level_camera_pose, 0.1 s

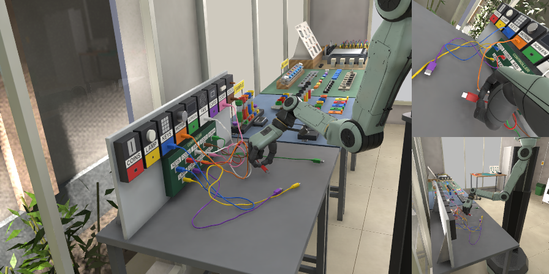R 155 663 1339, -15 99 6, -93 -12 -34, 0, tips 22 45 129, 26 64 131, 8 53 82, -13 50 72. Base. Camera 1550, -3 36 93, 100 8 0
R539666585485599506407488466000t500500500i500500500m500500500r500500500 B500500500

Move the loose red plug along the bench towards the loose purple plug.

R539665584487599506406490467000t502509496i501492496m500500499
